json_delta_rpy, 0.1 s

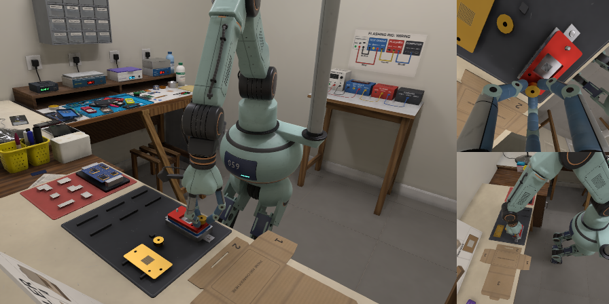R 450 156 51, 0 0 -100, -99 -13 0, 20, tips 0 -18 146, 16 8 146, -16 9 146. Base. Camera 929 560 514, -75 -52 -41, -59 80 6

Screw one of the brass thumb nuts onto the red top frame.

{"arm": {"position": {"x": 0.1, "y": 0.0, "z": 0.8}, "grip": 0.04}}
